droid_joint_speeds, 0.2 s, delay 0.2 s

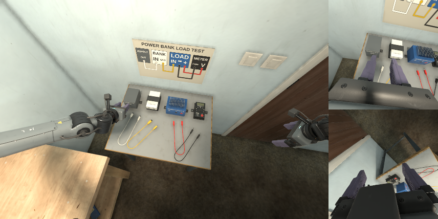R joints -27 106 1 104 -49 4 -116, 421 -539 321, 21 1 -98, -71 69 -15, 94. L joints 81 52 -117 106 -9 -40 -74, 595 221 279, 75 -14 -65, -19 -98 0, 36. Torso joints 705. Base. Head 0 62. Camera 224 0 937, 47 0 -88, 0 -100 0

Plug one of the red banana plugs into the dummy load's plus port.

[0.42, -0.64, -0.54, -0.11, 0.44, -0.56, 0.04, 0.00, -0.04, -0.03, -0.02, -0.05, 0.07, 0.01, -0.03, 0.62, 0.024, 0.000, 0.000, 0.00, 0.00, 0.00]
